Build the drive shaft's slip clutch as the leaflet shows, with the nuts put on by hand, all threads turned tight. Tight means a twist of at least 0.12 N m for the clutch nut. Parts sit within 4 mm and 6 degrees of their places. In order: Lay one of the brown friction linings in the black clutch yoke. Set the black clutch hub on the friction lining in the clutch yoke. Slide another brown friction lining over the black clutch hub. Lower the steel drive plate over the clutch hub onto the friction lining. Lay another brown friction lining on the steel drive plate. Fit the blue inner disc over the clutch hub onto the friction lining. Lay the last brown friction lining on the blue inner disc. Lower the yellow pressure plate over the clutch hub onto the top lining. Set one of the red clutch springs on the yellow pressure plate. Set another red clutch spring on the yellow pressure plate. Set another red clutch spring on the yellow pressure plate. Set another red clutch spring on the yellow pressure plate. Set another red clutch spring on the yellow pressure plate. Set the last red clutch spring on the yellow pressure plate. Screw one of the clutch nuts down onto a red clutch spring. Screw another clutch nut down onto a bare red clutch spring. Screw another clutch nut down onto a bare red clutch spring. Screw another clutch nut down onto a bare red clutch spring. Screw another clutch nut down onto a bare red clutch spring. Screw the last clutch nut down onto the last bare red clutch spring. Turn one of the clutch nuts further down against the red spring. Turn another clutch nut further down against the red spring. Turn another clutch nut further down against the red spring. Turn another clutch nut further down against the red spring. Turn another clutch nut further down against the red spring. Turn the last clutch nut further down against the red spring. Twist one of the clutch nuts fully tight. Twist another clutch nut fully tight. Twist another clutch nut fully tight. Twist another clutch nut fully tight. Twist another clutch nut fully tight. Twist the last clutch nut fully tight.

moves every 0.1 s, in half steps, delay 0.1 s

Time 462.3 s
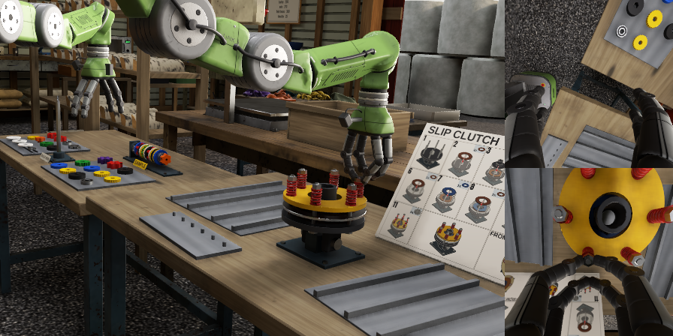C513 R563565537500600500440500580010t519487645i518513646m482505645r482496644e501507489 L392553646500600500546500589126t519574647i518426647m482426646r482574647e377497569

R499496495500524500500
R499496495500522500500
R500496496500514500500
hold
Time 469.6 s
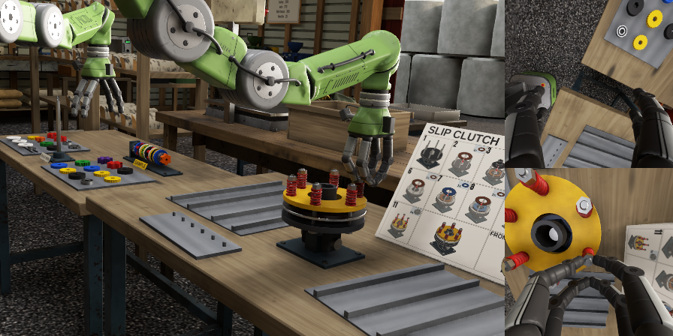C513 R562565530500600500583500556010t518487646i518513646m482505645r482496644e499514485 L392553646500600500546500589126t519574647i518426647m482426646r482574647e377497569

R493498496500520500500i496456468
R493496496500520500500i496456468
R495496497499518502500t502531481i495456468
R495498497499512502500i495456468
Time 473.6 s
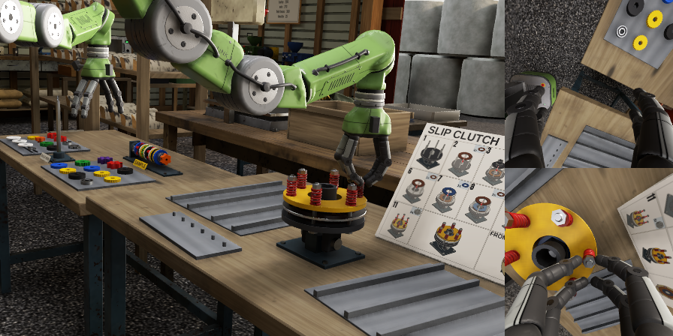C513 R560565530500600499597500526021t519481646i518518646m482513645r482488645e498516485 L392553646500600500546500589126t519574647i518426647m482426646r482574647e377497569

R514496503500396500500t500498500i500502500r500492501
R512498507500394500500t500502501r500496501
R507498511499394502500
R506498513500392500500
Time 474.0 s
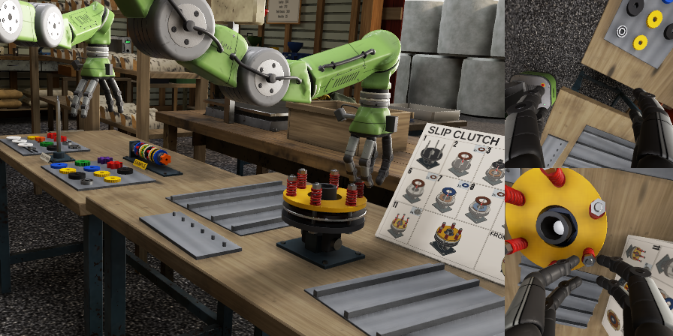C513 R562565532500600499550501586023t519480647i518520646m482519647r482480646e500512487 L392553646500600500546500589126t519574647i518426647m482426646r482574647e377497569

R504498514500392500500
R499498513500394500500
R495496513502394501500t500499500
R493498512500392500500
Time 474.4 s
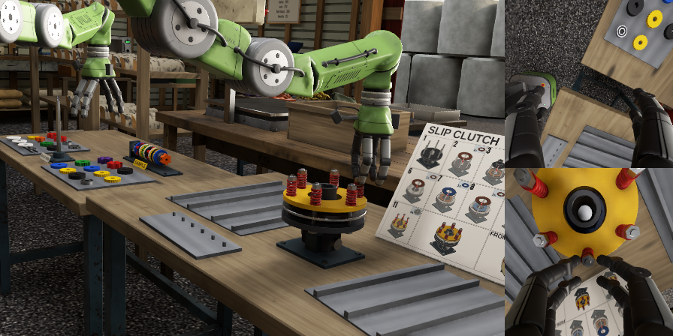C513 R563565536500600500473500596023t519481647i518520646m482520647r482480647e501509489 L392553646500600500546500589126t519574647i518426647m482426646r482574647e377497569

R491498511500392500500
R488498509500398500500
R490498506500434500500
R496498500500474500500
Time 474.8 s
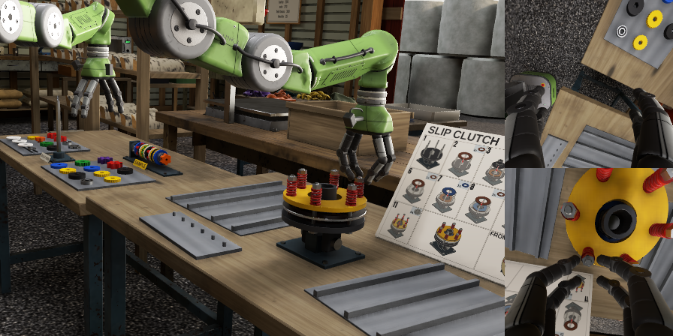C513 R561565538500600500418500557024t519480647i518520646m482520647r482480647e500507490 L392553646500600500546500589126t519574647i518426647m482426646r482574647e377497569

R499498497
hold
hold
hold
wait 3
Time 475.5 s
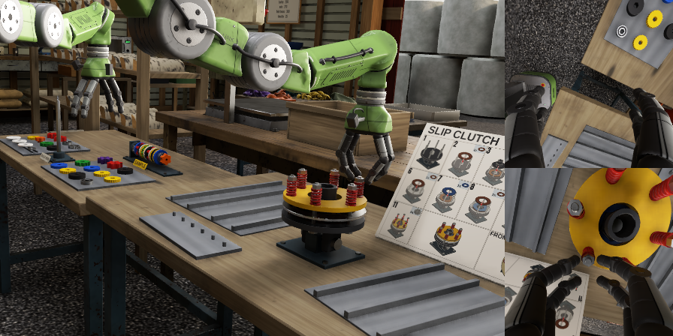C513 R561565538500600500417500555024t519480647i518520646m482520647r482480647e500507490 L392553646500600500546500589126t519574647i518426647m482426646r482574647e377497569

R498498496500498500500t500506500i500496501m500495500r500505500
hold
R498498499500498500500t500506500i500496500m500495500r500505500
Rt500506500i500494500m500495500r500505500
Rt500501500i500494500m500495500r500505500
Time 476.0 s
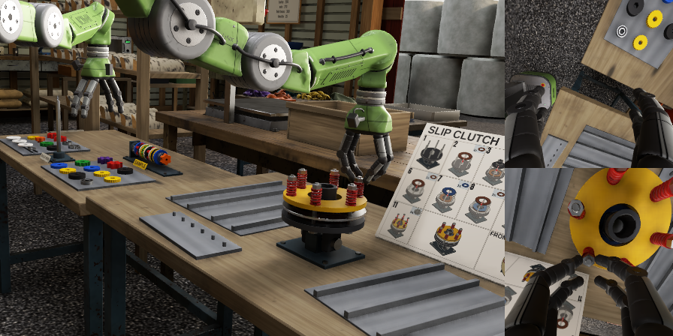C513 R561565538500600499416500554015t519485647i518516647m482515647r482485647e501507490 L392553646500600500546500589126t519574647i518426647m482426646r482574647e377497569

Rt500500499i500499500m500495500r500505500
R497500498m500495500r500505500
Rm500495500r500505500
Rm500495500r500505500
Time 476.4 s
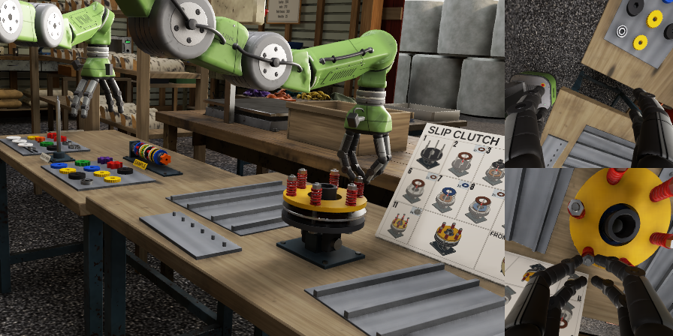C513 R561565538500600499416500554015t519484647i518515647m482509647r482490647e500507490 L392553646500600500546500589126t519574647i518426647m482426646r482574647e377497569

R499498497500502500500t500507498i500490497m500492497r500508497
R500498496500510500500t500519491i500472486m500476485r500524485
R500498496500520500500t500530483i500459473m500462471r500537471
R501498494501524498500t500533479i500455467m500460466r500540466
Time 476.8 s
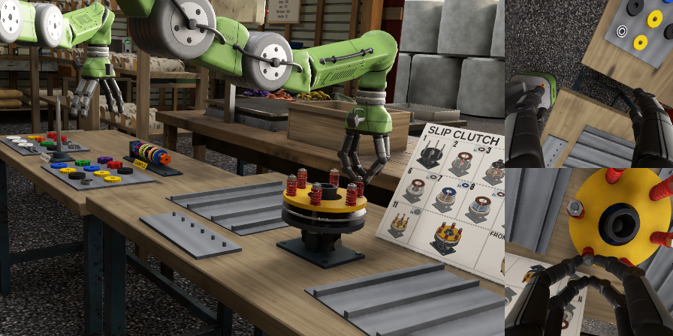C513 R561565538500600499419500558011t518486646i518513646m482505645r482495645e501507490 L392553646500600500546500589126t519574647i518426647m482426646r482574647e377497569

R501498494501524498500r500540468
R500498496500524500500i500457469m500460468
R500498496500524500500t501532480
R501498494500526500500
